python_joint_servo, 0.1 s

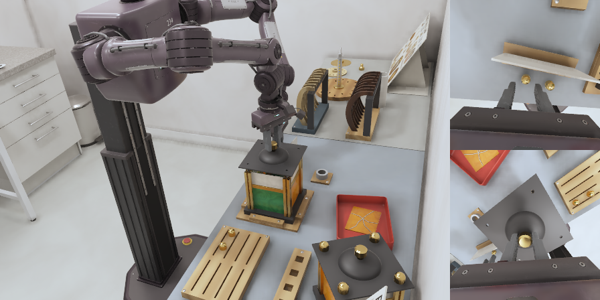R joints 101 11 -112 95 -69 9 24, 448 1 234, 0 0 -100, -51 -86 0, 26. L joints 80 52 -123 105 -51 -15 -42, 377 252 60, 0 0 -100, -2 -100 0, 36. Torso joints 824. Base. Camera 805 -986 882, -40 75 -53, 91 40 -11
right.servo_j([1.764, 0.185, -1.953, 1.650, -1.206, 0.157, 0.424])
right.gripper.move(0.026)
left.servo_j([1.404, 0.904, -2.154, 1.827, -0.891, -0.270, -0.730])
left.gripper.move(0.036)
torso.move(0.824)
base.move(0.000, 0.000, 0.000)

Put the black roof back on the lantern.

right.servo_j([1.767, 0.190, -1.952, 1.656, -1.208, 0.157, 0.425])
right.gripper.move(0.000)
left.servo_j([1.403, 0.904, -2.154, 1.829, -0.891, -0.272, -0.728])
